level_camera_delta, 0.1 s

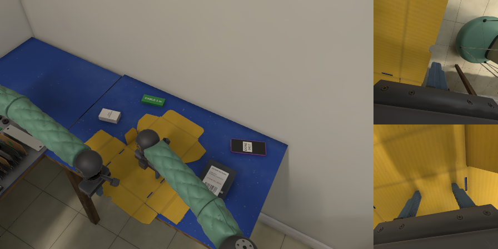R -98 1139 661, 0 100 0, 80 0 -60, 70. L -279 1103 540, 0 100 0, -53 0 -85, 0. Base. Camera 1154, 4 78 62, 100 -5 0

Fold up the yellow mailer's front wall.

R501512499500500500501 L500500500500500500500 B500500500
